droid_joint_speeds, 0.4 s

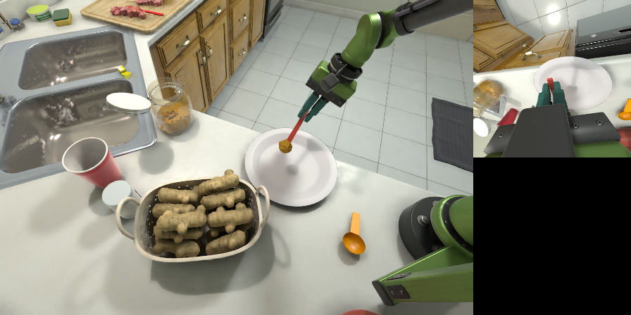R joints -11 17 4 116 15 47 30, 366 165 109, 7 35 -93, -74 -61 -29, 10. Camera 46 476 533, 51 -19 -84, -35 -94 0

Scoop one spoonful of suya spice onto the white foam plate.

[0.26, -0.25, 0.30, 0.53, 0.86, -0.86, -0.82, 1.00]
